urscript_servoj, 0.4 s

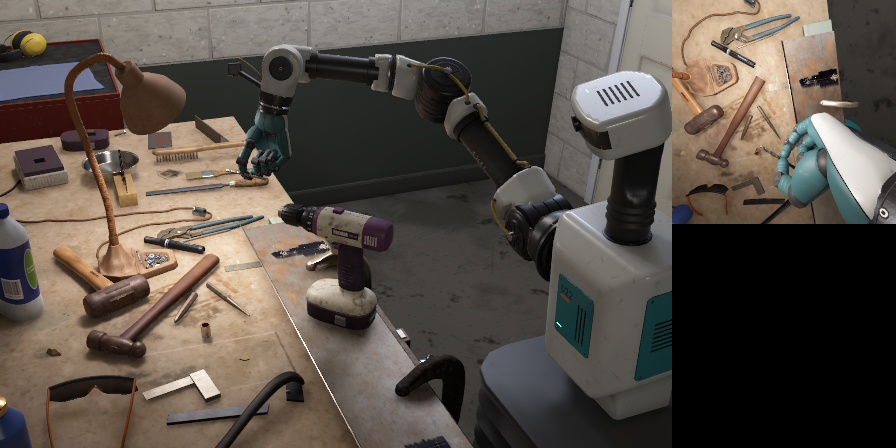R joints -3 119 64 -50 82 -65, 468 -532 1172, 64 46 -61, -41 -47 -78, 0, tips 18 37 106, 20 52 108, 6 45 62, -10 42 56, -22 41 51. Torso joints 282. Camera 765 757 1800, -31 -82 -48, -94 35 1
servoj([-0.0529, 2.0710, 1.1141, -0.8745, 1.4373, -1.1291])
rq_move(255)
set_thumb([0.018, 0.037, 0.106])
set_index([0.020, 0.052, 0.108])
set_middle([0.006, 0.045, 0.062])
set_ring([-0.010, 0.042, 0.056])
set_little([-0.022, 0.041, 0.051])
set_torso([0.282])

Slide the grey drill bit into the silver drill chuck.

servoj([0.0605, 2.0394, 1.1427, -0.9313, 1.4737, -1.1065])
set_thumb([0.019, 0.041, 0.104])
set_index([0.020, 0.048, 0.105])
set_ring([-0.011, 0.042, 0.056])
set_little([-0.021, 0.041, 0.051])
set_torso([0.239])
